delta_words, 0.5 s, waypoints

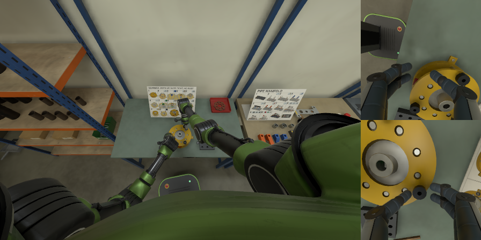R 37 918 468, -2 100 1, -26 -1 97, 35, tips 0 -27 146, 12 25 147, -12 25 146. L -77 909 296, 0 100 0, -26 0 97, 34, tips 0 26 145, 12 -25 147, -12 -26 146. Base. Head -11 60. Camera 1827, 0 87 50, 100 0 0

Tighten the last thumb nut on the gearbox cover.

R up 1 near 2 tipaway 1 ccw 79 tipright 1t500499500i500500500m500500500 L right 0 close 1t500500500i500500500m500501500 B500500500
